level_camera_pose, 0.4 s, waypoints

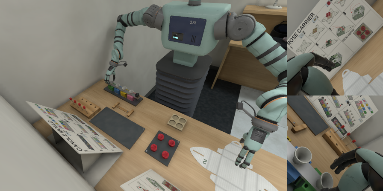R -267 579 805, -10 100 -2, -58 -7 -81, 40, tips 13 13 104, 20 66 105, 5 65 105. L 339 485 211, 0 100 0, 56 0 83, 81, tips 13 10 103, 18 -89 104, 3 -89 105. Base. Camera 1467, -2 67 74, 100 3 0
R433645451490600498442493419040t500500500i500500500m500500500 L585621303500600500556500583081t500500500i500500500m500500500 B500500500

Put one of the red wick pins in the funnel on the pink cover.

R426637436491600498442493419035t500504500i500497500m500499500
